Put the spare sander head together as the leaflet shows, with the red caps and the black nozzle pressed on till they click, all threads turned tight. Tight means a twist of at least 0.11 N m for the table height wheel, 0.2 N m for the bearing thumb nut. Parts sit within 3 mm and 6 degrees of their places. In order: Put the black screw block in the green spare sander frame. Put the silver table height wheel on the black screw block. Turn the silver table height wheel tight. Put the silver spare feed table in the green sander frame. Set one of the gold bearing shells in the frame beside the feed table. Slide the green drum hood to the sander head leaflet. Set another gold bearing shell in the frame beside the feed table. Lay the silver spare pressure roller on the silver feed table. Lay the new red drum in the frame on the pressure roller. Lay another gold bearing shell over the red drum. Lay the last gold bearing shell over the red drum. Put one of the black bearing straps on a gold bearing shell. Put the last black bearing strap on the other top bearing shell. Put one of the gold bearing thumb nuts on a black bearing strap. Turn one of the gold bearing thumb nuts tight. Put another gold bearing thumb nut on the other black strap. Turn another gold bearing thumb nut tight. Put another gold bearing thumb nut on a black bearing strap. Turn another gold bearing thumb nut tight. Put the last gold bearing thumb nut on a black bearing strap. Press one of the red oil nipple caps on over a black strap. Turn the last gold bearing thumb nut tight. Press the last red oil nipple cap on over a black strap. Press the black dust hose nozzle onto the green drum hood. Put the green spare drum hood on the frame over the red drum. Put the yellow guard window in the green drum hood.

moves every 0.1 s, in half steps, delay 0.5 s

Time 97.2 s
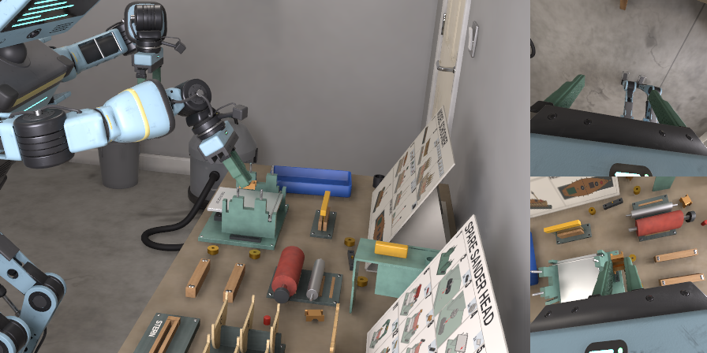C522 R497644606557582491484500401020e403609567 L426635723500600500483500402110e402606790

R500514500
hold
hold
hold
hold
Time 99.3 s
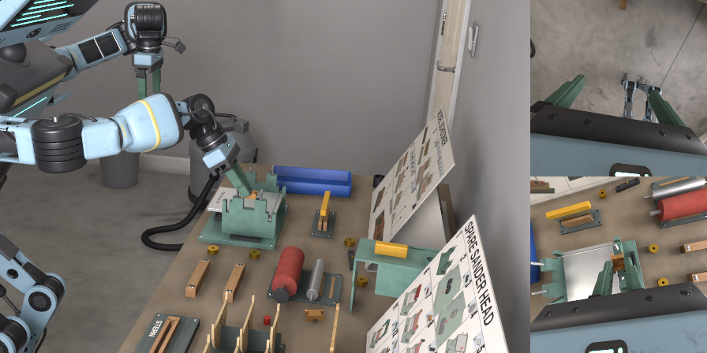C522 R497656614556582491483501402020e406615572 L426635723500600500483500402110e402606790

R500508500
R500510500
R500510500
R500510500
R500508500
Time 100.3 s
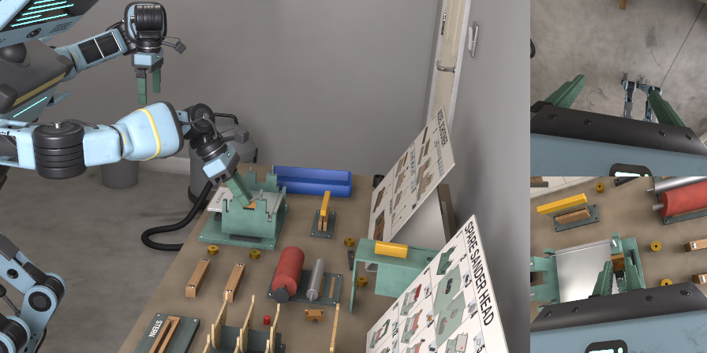C522 R497662614556582491483501402020e406618572 L426635723500600500483500402110e402606790

hold
R498502500500500500514
R500502500500500500505
R500500500
hold
hold
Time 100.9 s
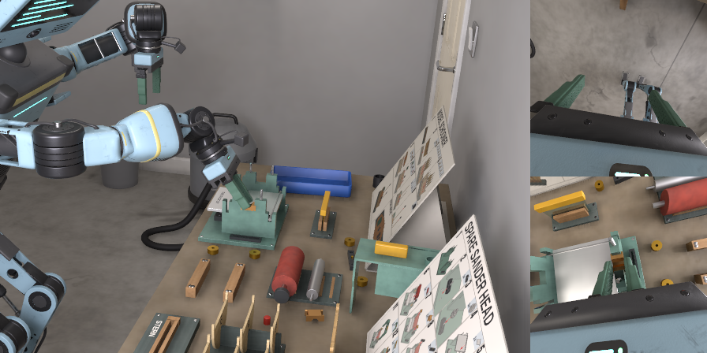C522 R497663614557582491483501402020e406618572 L426635723500600500483500402110e402606790

hold
hold
hold
hold
hold
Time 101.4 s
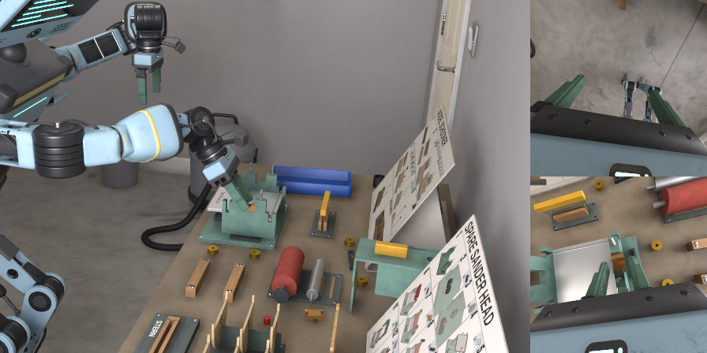C522 R497663614557582491483501402034e406618571 L426635723500600500483500402110e402606790

R484480503
R470458504
R462444505
R458444503500502502500
R441440492501500508500
R422442478501500516540e471460458 Le500500500
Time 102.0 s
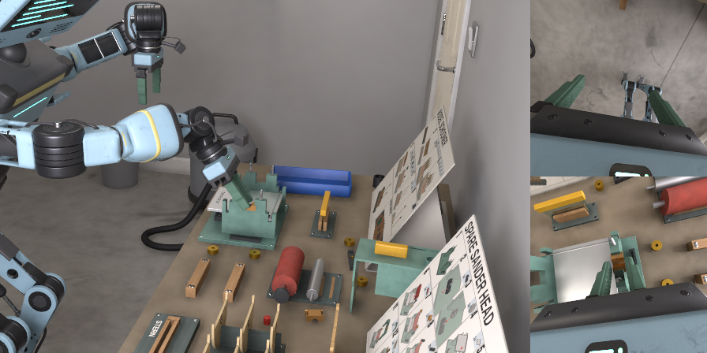C522 R496662614556582491483501402025e405617571 L426635723500600500483500402110e402606790

R405450465504500522540e460462445
R395462458504500524540
R388470456504500524531
R386476456504502524500
R384476454504502526500e446484446
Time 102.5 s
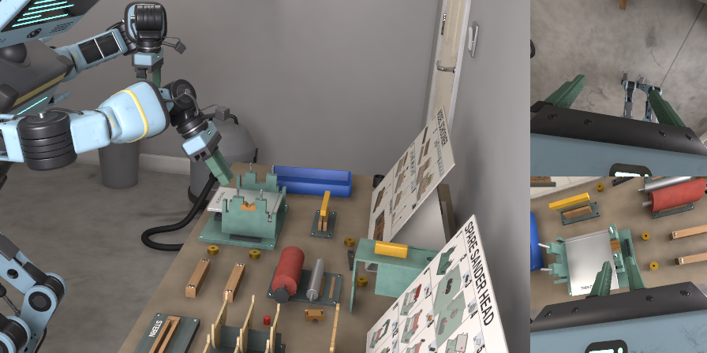C522 R481646613552585491483501402031e400608562 L426635723500600500483500402110e402606790

R384480454504500526500
R384482454504500526500
R384484454504500526500
R384486454504500526500
R384488456504500524500e431498457
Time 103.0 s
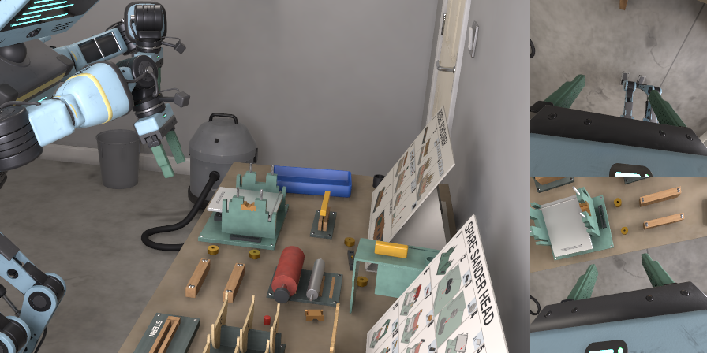C522 R451637601533594494482500402076e387603546 L426635723500600500483500402110e402606790

R393494460504500522500
R405502463502500522500
R430512473501500518500
R455516483503500512500
R477512492
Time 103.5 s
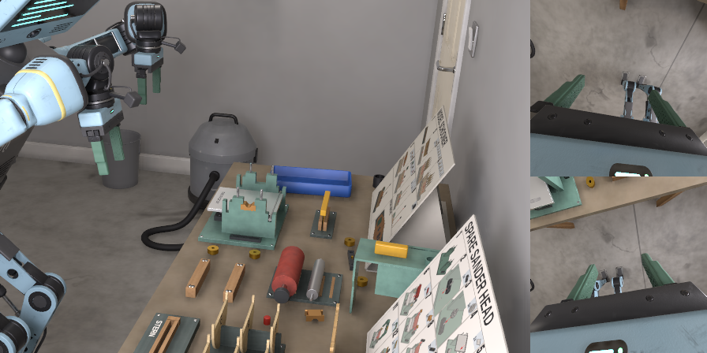C522 R417632588511599498483500402076e369603532 L426635723500600500483500402110e402606790

R492504497500500504500
hold
hold
hold
B505500500
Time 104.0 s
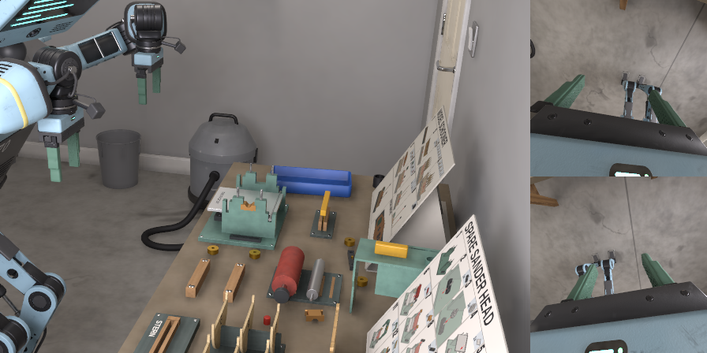C522 R403635583501600500483500401076e358606526 L426635723500600500483500402110e402606790

B513500500
B523499500
B532499499
B540499499
B547499499
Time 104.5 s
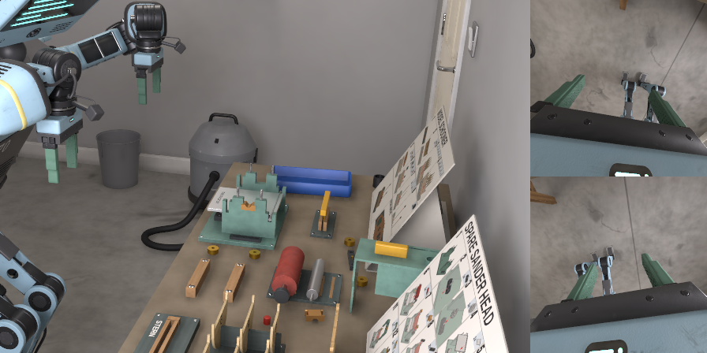C522 R403635582500600500483500401076e359606526 L426635723500600500483500402110e403606790

B553499499
B559499499
B564499499
B566499499
B568499498
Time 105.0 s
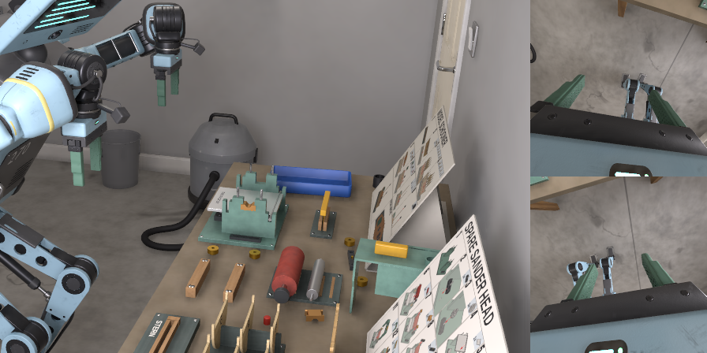C522 R421635579500600500483500402076e376606523 L444635719500600500482500402110e421606786

B569499498
B569499499
B566499499
B563499499
B559499499
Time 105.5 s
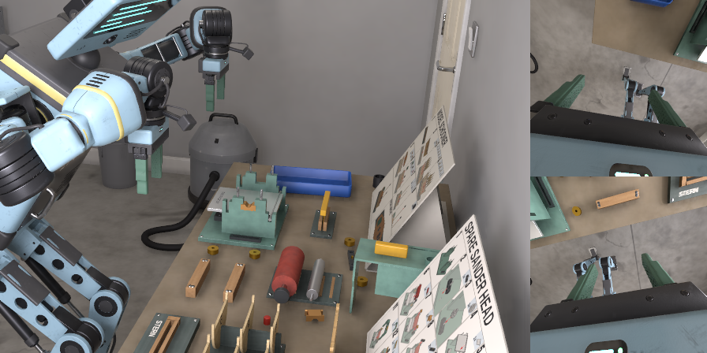C522 R456635572500600500482500402076e410606516 L479635712500600500482500402110e456606780

B553499499
B547499499
B540499499
B532499499
B523500500
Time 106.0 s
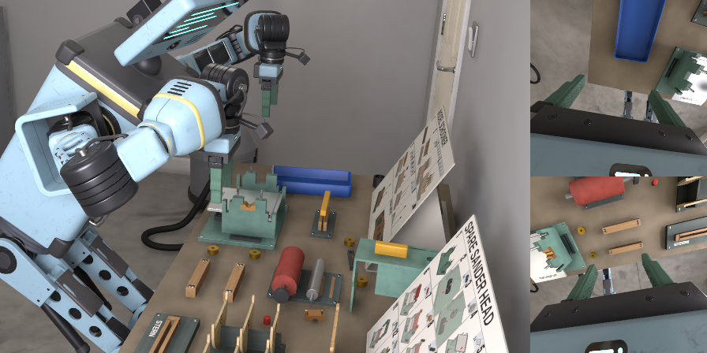C522 R490635565500600500482500402076e444606509 L515635705500600500481500402110e492606772

B514500500
hold
hold
R500500498500502500500 B500500500
R518500493500516500500
